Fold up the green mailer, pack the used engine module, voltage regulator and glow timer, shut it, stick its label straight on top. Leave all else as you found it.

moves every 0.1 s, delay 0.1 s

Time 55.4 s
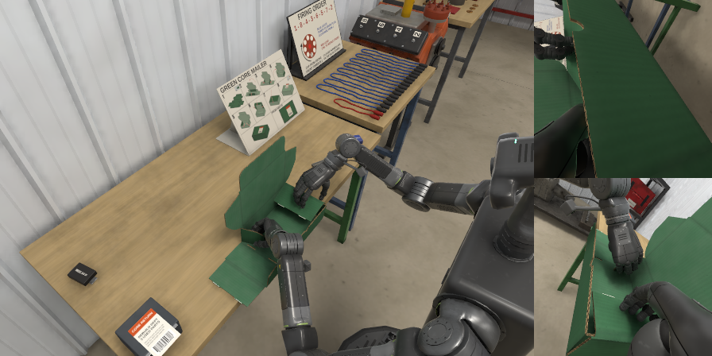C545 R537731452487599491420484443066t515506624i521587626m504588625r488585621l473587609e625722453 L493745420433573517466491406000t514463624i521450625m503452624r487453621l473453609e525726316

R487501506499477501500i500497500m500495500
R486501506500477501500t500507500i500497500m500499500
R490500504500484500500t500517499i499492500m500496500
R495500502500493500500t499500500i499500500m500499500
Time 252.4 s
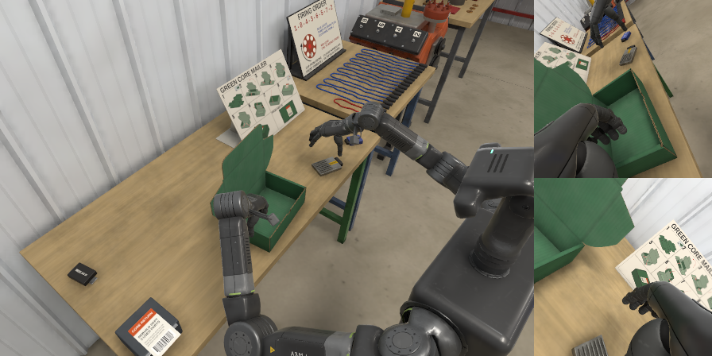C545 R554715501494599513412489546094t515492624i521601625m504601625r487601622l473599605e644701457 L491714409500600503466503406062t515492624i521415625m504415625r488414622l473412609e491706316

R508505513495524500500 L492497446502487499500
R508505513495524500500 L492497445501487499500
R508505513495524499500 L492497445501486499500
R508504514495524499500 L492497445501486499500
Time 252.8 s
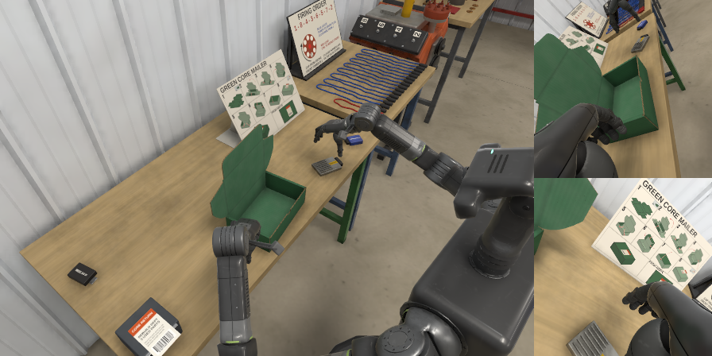C545 R557717507498600506433494574094t515492624i521601625m504601625r487601622l473599605e640702457 L488712386500600507486507401062t515492624i521415625m504415625r488414622l473412609e491708292

R508503512495522500500 L493497450502488499500
R505503507497515500500 L496498467501492499500
R503501503
hold
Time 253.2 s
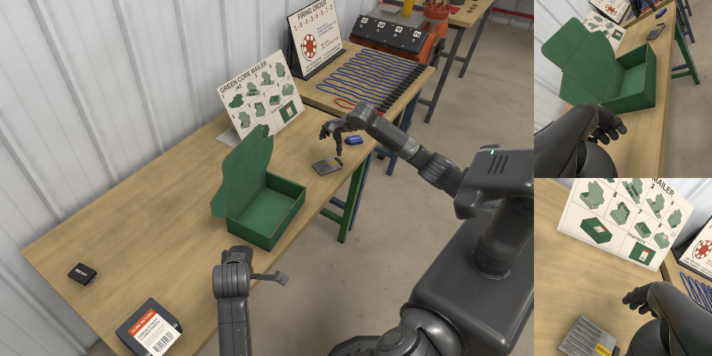C545 R560719510499600501455498589094t515492624i521601625m504601625r487601622l473599605e637701457 L486712369500600509501509400062t515492624i521415625m504415625r488414622l473412609e494705275

hold
hold
hold
R501498498 L501499498
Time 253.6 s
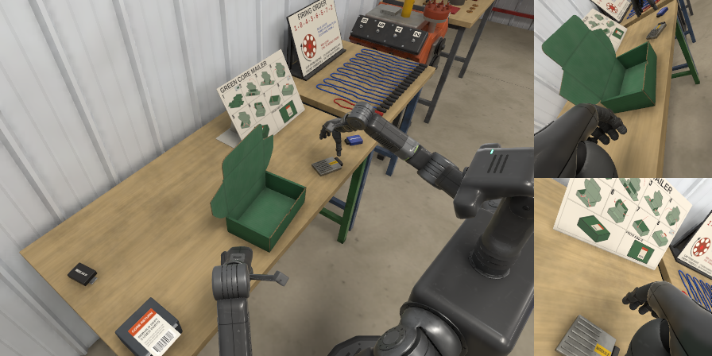C545 R560719511499600501455498589094t515492624i521601625m504601625r487601622l473599605e637701457 L486712370500600509500509400062t515492624i521415625m504415625r488414622l473412609e494705276

R502499498
L501499499
hold
hold
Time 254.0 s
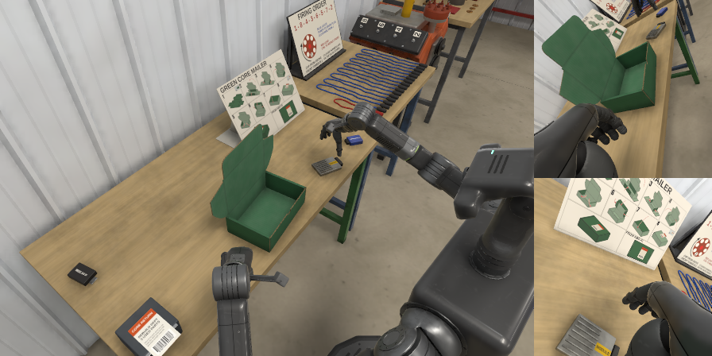C545 R560719511499600501455498589094t515492624i521601625m504601625r487601622l473599605e637701457 L486712370500600509500509400062t515492624i521415625m504415625r488414622l473412609e494705276

R502520502500501500500
R503542504500502500500
R503553505500502500500e507518492
R502549504500502500500e506515492
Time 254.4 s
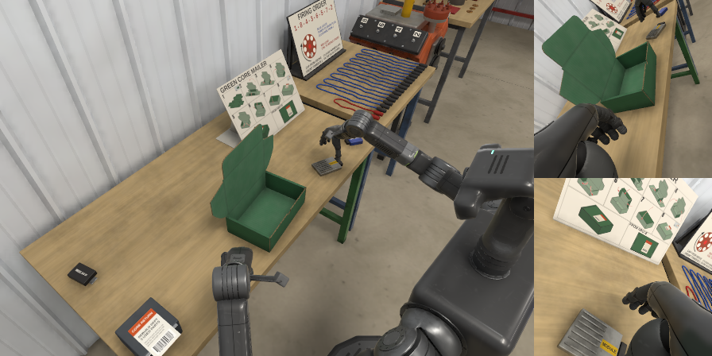C545 R561735512500600501457499590094t515492624i521601625m504601625r487601622l473599605e639706454 L486712370500600509500509400062t515492624i521415625m504415625r488414622l473412609e494705276

R502540503
R501531500
R501517499
R501506499
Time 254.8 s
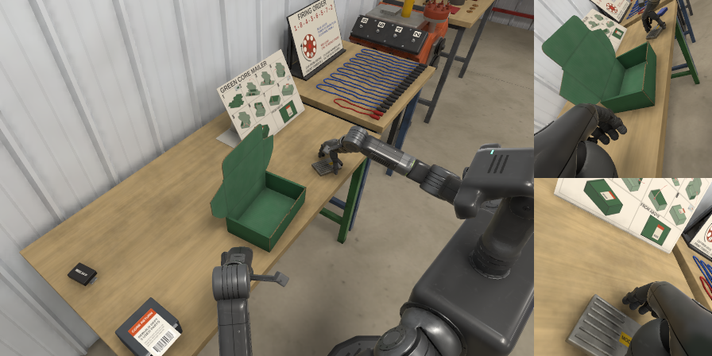C545 R561746513500600501457499590094t515492624i521601625m504601625r487601622l473599605e640711452 L486712370500600509500509400062t515492624i521415625m504415625r488414622l473412609e494705276

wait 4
R501499500
hold
R500499500
hold
hold
Rt500504500i500497500m500497500r501497500l500497502
Rt500506500i500495500m500495500r501495500l500495502
Rt500506500r500495500
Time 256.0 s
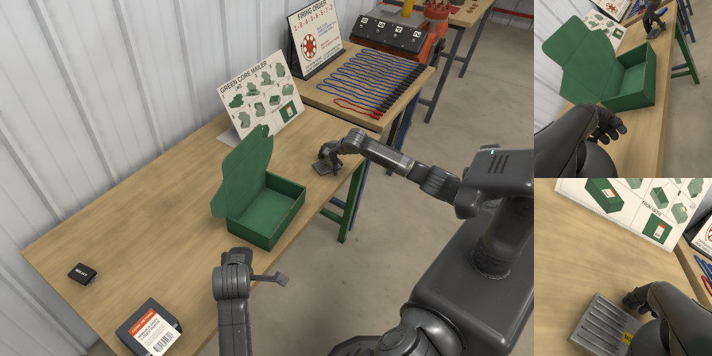C545 R561746513500600501457499590087t515496624i521598626m504598625r488598622l473596607e640711452 L486712370500600509500509400062t515492624i521415625m504415625r488414622l473412609e494705276

Rt500505500i500496500m500495500r500495500l500499501
Rt500506500i500496500m500495500r500495500l500496502
Rt500506500i500496500m500495500r500495500l500490502
Rt500506500i500496500m500495500r500495500l500495502
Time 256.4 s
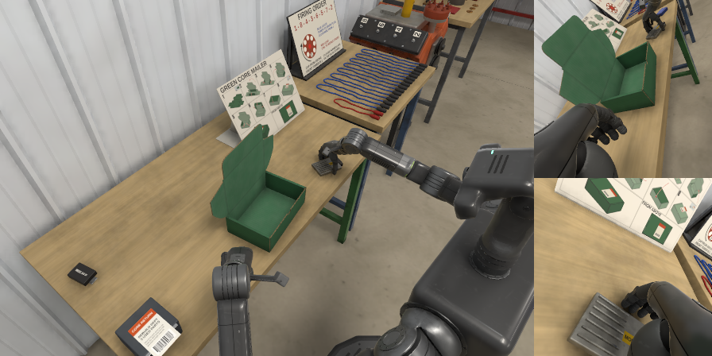C545 R561746513500600501457499590074t515503624i521593626m504592625r488592622l473589609e640711452 L486712370500600509500509400062t515492624i521415625m504415625r488414622l473412609e494705276

Rt500505500i500496500m500495500r500495500l500495500
Rt500499500i500496500m499495500r500495500l500496500
R501499500t500499500i500496500m499495500r500495500l500497500
Rt500499500i500496500m500501500r500501500l500497500
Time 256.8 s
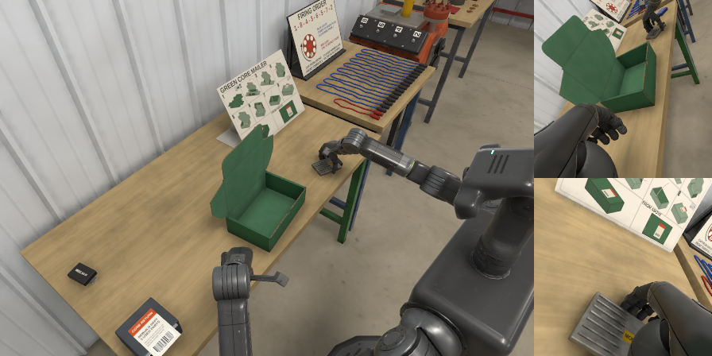C545 R561746513500600501457499590069t515504624i521588625m504588625r488587621l473583610e640711452 L486712370500600509500509400062t515492624i521415625m504415625r488414622l473412609e494705276

Ri500496500m500502500r500502500l500497500
Ri500495500
Rt500517500i500493500m500494500r500498500l500502500
Rt502535496i500485499m500489499r500496500
Rt503548490i500477497m500486498r500494500
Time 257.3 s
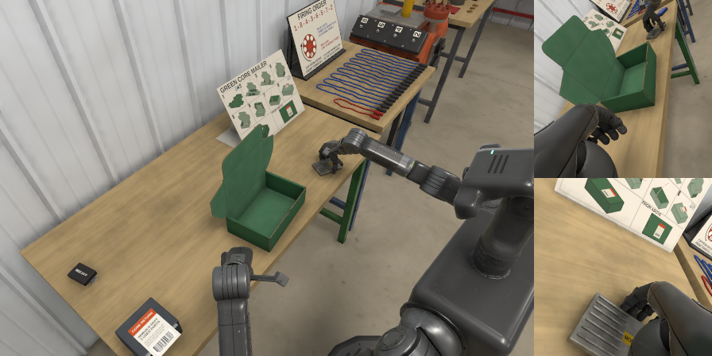C545 R561747513500600501457499590066t515505624i521586625m504586626r488587622l473582610e640711452 L486712370500600509500509400062t515492624i521415625m504415625r488414622l473412609e494705276

Rt503545490i500476497r500494500
Rt503546489i499474496m501485497l500499500
Rr500494500
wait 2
R501481499
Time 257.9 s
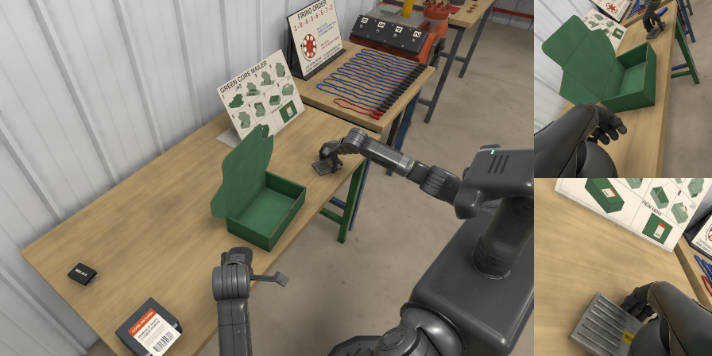C545 R561746513500600501457499590064t515507625i520586625m504586625r487586622l473582610e640711452 L486712370500600509500509400062t515492624i521415625m504415625r488414622l473412609e494705276

R501463499
R500451500
R500452499
R500453499
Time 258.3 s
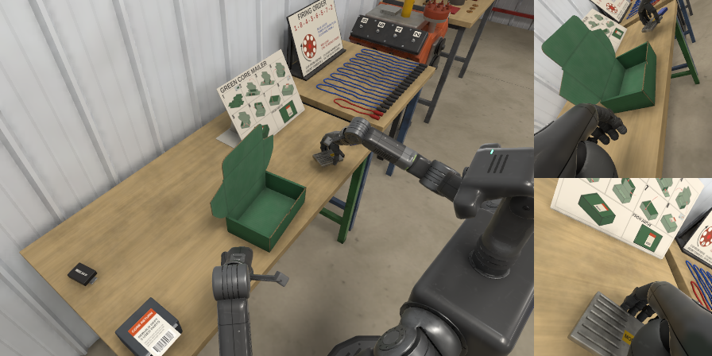C545 R561728513499600501457498590064t516507625i520586625m504586625r487586622l473582610e639705455 L486712370500600509500509400062t515492624i521415625m504415625r488414622l473412609e494705276

R501457500
R501472500
R501488499
hold
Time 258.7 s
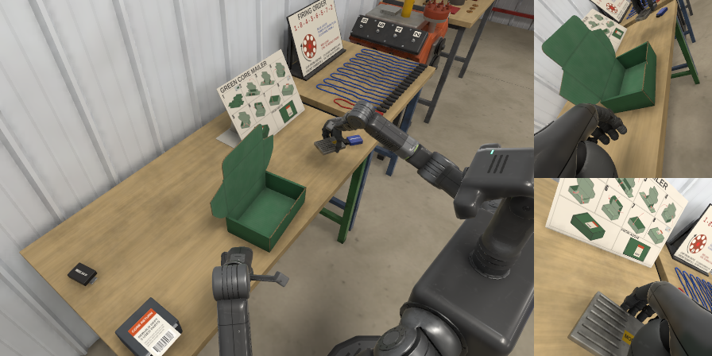C545 R561719513500600501457499590064t516507625i520586625m504586625r487586622l473582610e637701457 L486712370500600509500509400062t515492624i521415625m504415625r488414622l473412609e494705276

hold
B500499501
B504493506
B511482516
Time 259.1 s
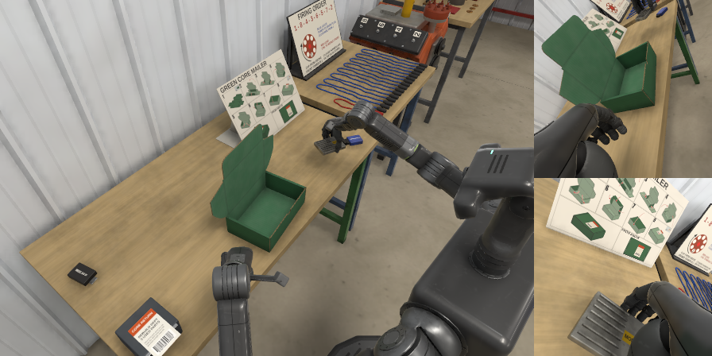C545 R559718514500600502456498590064t516507625i520586625m504586625r487586622l473582610e636701458 L486712369500600509501509400062t515492624i521415625m504415625r488414622l473412609e495705276

R501499502 B519469527
B525458536
B530451542
Rt501545488i500474496r501494500 B532448546
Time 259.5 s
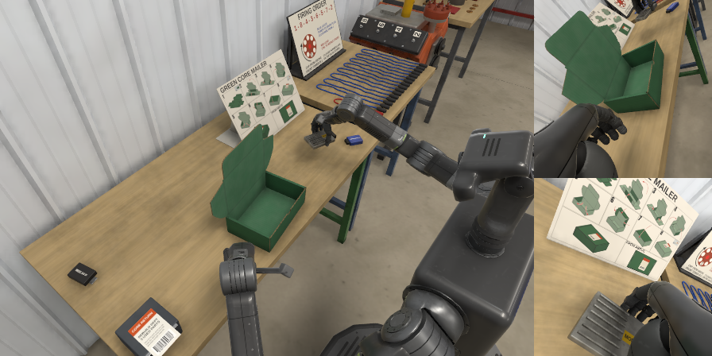C545 R546719529499600501447499585064t516507625i520586625m504586625r487586622l473582610e629701478 L488712378499600509512509401062t515492624i521415625m504415625r488414622l473412609e505705284

B532449546
B529454542
B524462534
B517472524
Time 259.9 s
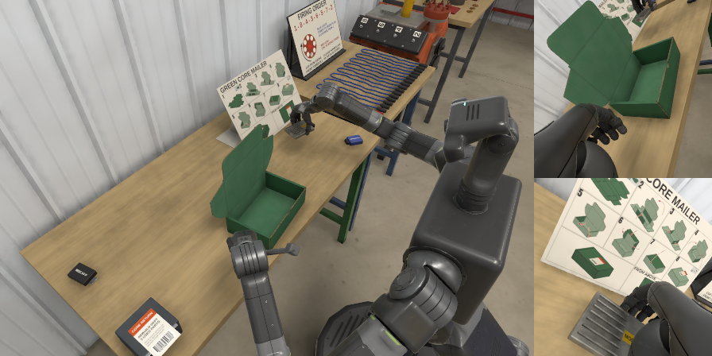C545 R529720541499600501438499579064t515507624i521586625m504586625r488586622l473582610e616701502 L488712385498600508522508403062t515492624i521415625m504415625r488414622l473412609e517705294

B509485513
hold
hold
L500499497
